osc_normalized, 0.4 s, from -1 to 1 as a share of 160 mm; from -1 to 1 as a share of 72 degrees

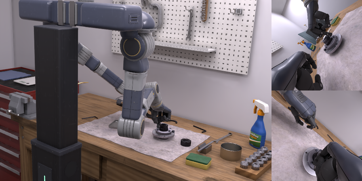R 446 -89 71, 0 -1 -100, 100 3 0, 0, tips 21 44 80, 17 49 125, 6 43 74, -10 40 66, -22 39 60. L 571 21 57, 30 -41 -86, 9 91 -41, 8, tips 17 -31 106, 18 -64 107, 7 -44 74, -10 -40 66, -21 -39 59. Base. Camera -932 -956 677, 78 57 -26, 60 -80 4

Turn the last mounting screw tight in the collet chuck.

[0.013, -0.013, 0.002, -0.005, -0.001, 0.631, 1.00, 0.000, 0.000, 0.000, -0.001, -0.013, -0.004, 0.000, 0.000, 0.000, 0.000, 0.000, 0.000, 0.000, 0.000, 0.000, 0.000, -0.001, 0.000, 0.000, 0.000, 0.000, 0.82, 0.000, 0.000, 0.000, 0.000, 0.000, 0.000, 0.000, 0.000, 0.000, 0.000, 0.000, 0.000, 0.000, 0.000, 0.000, 0.000, 0.000, 0.000]
